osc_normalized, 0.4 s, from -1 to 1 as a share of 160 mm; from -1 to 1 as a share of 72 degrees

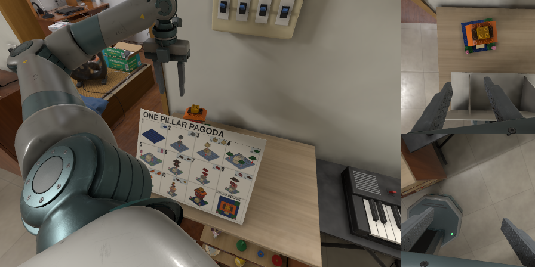R 432 -293 1104, 0 0 -100, 0 -100 0, 128. L 378 588 1099, 0 0 -100, 66 -75 0, 60. Base. Head 52 45. Camera 103 66 1469, 43 56 -71, 79 -61 0

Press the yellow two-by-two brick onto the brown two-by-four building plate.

done
